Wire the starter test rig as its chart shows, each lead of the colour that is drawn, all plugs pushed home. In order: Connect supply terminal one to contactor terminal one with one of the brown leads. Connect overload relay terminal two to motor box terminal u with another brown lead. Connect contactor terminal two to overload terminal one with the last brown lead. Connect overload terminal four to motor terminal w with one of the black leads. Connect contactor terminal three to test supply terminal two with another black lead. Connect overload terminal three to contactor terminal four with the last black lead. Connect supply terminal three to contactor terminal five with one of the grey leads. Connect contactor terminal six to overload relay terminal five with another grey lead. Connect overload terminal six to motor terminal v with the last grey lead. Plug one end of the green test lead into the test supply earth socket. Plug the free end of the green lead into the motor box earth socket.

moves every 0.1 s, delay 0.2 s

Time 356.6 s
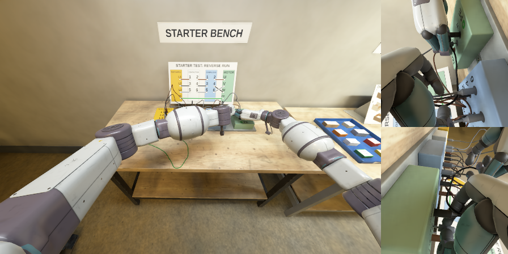C543 R587633432485540591402482492000t523544634i528569636m509557579e635601277 L546622421470554578409507460011t524464633i526419635m509446593e433588327 E500543

R500511499500500501500
R500512499500501501500
R500515499500501502500
R500517499
R500516500
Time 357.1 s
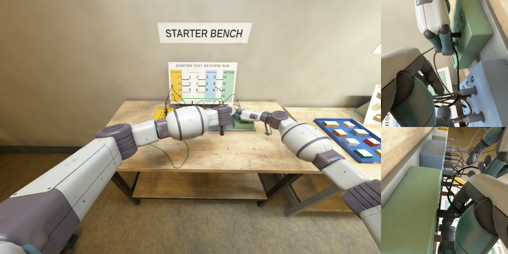C543 R587634432486540591402480493000t521545634i527569636m509556579e635603277 L546622421470554579409507460011t524464633i526419635m509446593e433588327 E500543

R500513500
hold
hold
hold
hold
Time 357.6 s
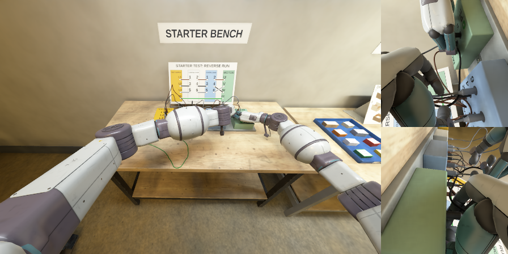C543 R587636432485539591402479494000t519545633i528569636m509556579e633605277 L546622421470554579409508460011t524464633i526419635m509446593e433588328 E500543

R500508500 L489491499496505502500
R500504500500500500500 L477481497492509503500
R500502500t507517490i503484489m500500502 L464474495489513504500
R499500500t505502497i500499496m500498508 L460478492487514504500
Rt504492501i498511499m500500508 L456481491486515504500e448454499
Rt504490501i498512500m500500508 L455487490486515504500e450455496
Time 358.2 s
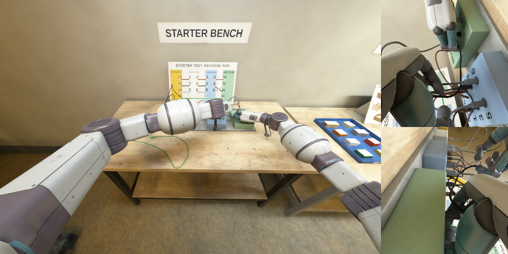C543 R587636432485540590402479494000t520545633i528569636m509556580e634604276 L539616418476560577405501469011t524464633i526419635m509446593e421580328 E500543

R500499499t503491501i498512501m500500509 L452492489486515504500
R500499498t502493500i499504501m500500508e504496498 L450498489485515504500
R501497496m500500506 L450499489485515504500
R502493493t502497500i500498500m499500500 L450499489485515504500
R503484486t501500500m500500498 L451500488485515505500
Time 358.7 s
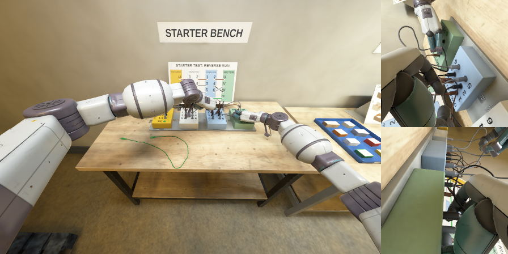C543 R586635431485540591402479493013t524535633i526582635m509554594e635603276 L516610412489574567401489496011t524464633i526419635m509446593e397561326 E500543

R501471480t499502500 L451498489486515504500
R491461478498500499500t499503500m500500497e527472485 L451498489486515504500
R479458479496501498500e527461493 L450501488485514505500
R465458484494502497500e523453502 L450500489486514505500
R456467485493502497500e515457509 L451501490486515505500
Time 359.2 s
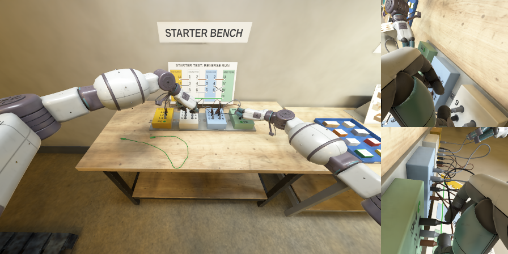C543 R586625424486541590402479494013t525534633i526580635m509554594e643597270 L492610406499587550404485525011t524464633i526419635m509446593e382555319 E500543

R450480485493502497500e508464514 L452503491486515505500
R447490485493502497500 L456504491486514505500
R449496485493501498500 L462507492487512505500
R453497486494501498500 L469512493488511504500
R453501485493501498500 L473518494489511504500
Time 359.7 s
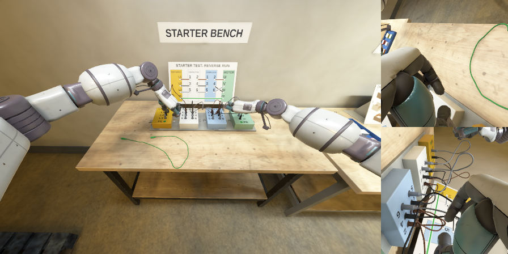C543 R565611416493550586401485501011t525536633i526580635m508554593e650576274 L469611400502596529415486551011t524464633i526419635m509446593e378554316 E500543

R448501485493502498500 L476524495489512504500
R446503485493503497500 L478529496489512505500
R449508486493503497500 L480534497489512505500e522509512
R456512488494503498500 L483534497490512505500e524509513
R464516489494502498500 L485532497490511504500e524510512
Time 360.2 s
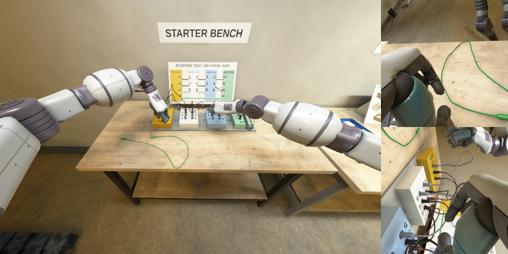C543 R539611409498560580401489505011t525536633i526580635m508554593e644573285 L455620396501599511428493569011t524464633i526419635m509446593e383558319 E500543

R468519490495501498500 L489526497492509503500
R473520492496501498500 L493515499
R478519494497501499500
R488511496498501499500 L499500499500500501500
hold
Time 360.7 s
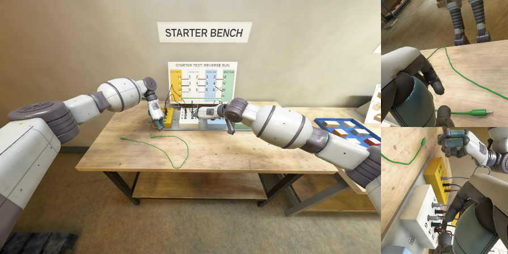C543 R520620403503567574401494510011t525536633i526580635m508554593e633583293 L448634394497600497441501581011t524464633i526419635m509446593e392562323 E500543

hold
L501501500
hold
hold
hold
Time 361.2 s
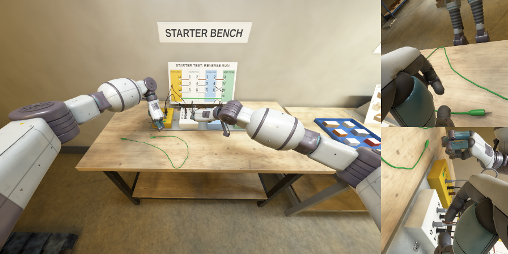C543 R518622402504568573401495511011t525536633i526580635m508554593e631585294 L448634394496600497441500581011t524464633i526419635m509446593e392562323 E500543

L499500500
hold
hold
hold
L487509498500497500500
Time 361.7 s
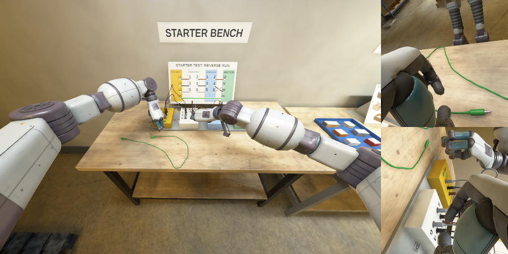C543 R518622402504568573401495511011t525536633i526580635m508554593e631585294 L448634394496600497441500581011t524464633i526419635m509446593e393562323 E500543

L476517496500494500500
L473523496500494500500
L482522498500496500500
L492524499e501508498
L498525500e504508500
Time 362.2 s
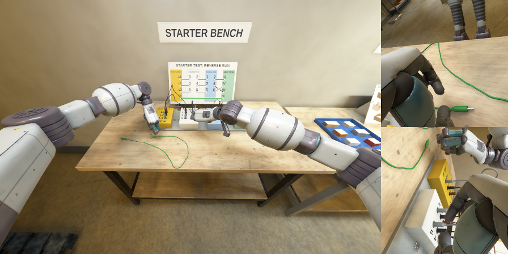C543 R518623402504568573401495511011t525536633i526580635m508554593e631585294 L441639393496600497436500577011t524464633i526419635m509446593e388565320 E500543

L501523500e506509500
L500522499e505510500
L499516500e504507500
L499512500e503505500
L500506500
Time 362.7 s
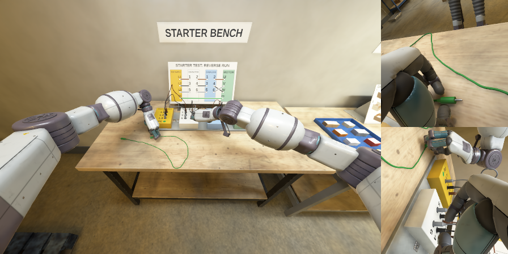C543 R518622402504568573401495511011t525536633i526580635m508554593e631585294 L438652393496600496435500576011t524464633i526419635m509446593e390570320 E500543

hold
R500501500
hold
hold
Lt500497500i500502501
Lt500496500i500504501
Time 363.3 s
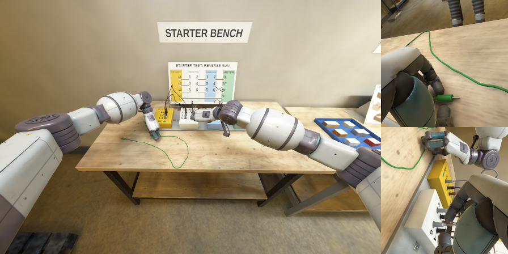C543 R518623402504568573401495511011t525536633i526580635m508554593e631585294 L438654393496600496435500576011t524464633i526420634m509446593e391571320 E500543

L500501500
L499502500500499500500t500497500i500504501
Li500504500
Lt500498500i500504500
Lt500497500i500504500
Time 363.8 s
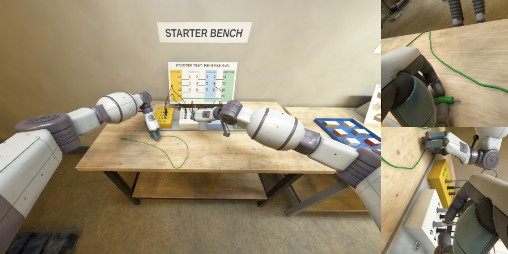C543 R518622402504568573401495511011t525536633i526580635m508554593e631585294 L438654393496600496435500576004t524460633i527425635m509446593e390571320 E500543

Lt500501500i500499500
Lt501498499i501502499m500500498
Lt501495497i501505497m500501496
L500501500t501492497i501507497
Lm500500496
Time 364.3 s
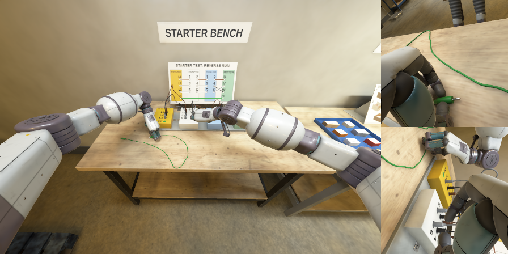C543 R518622402504568573401495511011t525536633i526580635m508554593e631585294 L438654393496600496434500576001t524458632i527428634m509446592e390571320 E500543

Lt501493498i501507498m500500496
Lm500500496
Lt501493498i501508497m500500496
Lm500500496
hold
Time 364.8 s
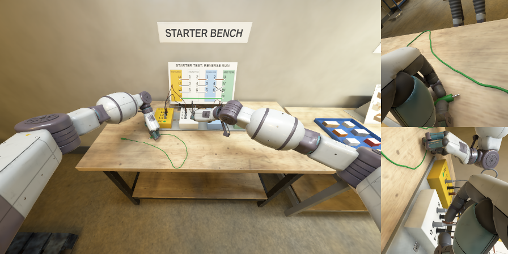C543 R518622402504568573401495511011t525536633i526580635m508554593e631585294 L439654393496600496434500576000t524455632i527429634m509446585e390571320 E500543

Lm500499497
hold
hold
Lm500499498
hold
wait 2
